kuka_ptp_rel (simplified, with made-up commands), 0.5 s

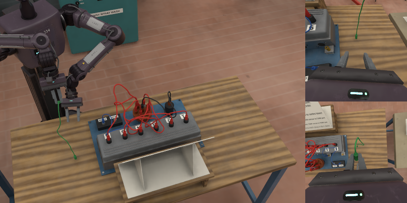R joints 145 25 -123 102 -76 26 2, 525 -159 432, 32 -14 -94, -42 -91 -1, 12. L joints 87 21 -118 115 -25 -47 -58, 442 -82 139, 56 -44 -70, -62 -79 0, 46. Torso joints 801. Base. Camera 1548 -531 1590, -47 45 -76, 68 73 1

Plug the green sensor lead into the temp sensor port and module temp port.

R: GRIP(0.0)
L: PTP_REL {A1 -5.35, A2 -9.31, A3 -6.37, A4 -18.68, A5 18.57, A6 5.39, A7 -9.46}
